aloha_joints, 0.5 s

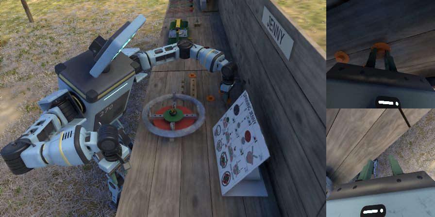R joints 140 60 -101 106 -76 96 45, 476 -328 1044, 0 -1 -100, 0 -100 1, 46. L joints 128 59 -114 71 100 -79 10, 562 501 908, 0 0 -100, 0 -100 0, 22. Torso joints 411. Base. Camera 992 -655 1811, -49 61 -62, 81 58 -8
[2.230, 1.023, -1.989, 1.232, 1.753, -1.372, 0.171, 0.20, 2.440, 1.042, -1.769, 1.845, -1.335, 1.675, 0.792, 0.42, 0.411, 0.000, 0.000, 0.000]

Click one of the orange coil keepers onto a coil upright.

[2.364, 0.999, -1.907, 1.510, 1.759, -1.534, 0.367, 0.00, 2.431, 1.042, -1.774, 1.846, -1.340, 1.666, 0.790, 0.42, 0.415, 0.000, 0.000, 0.000]
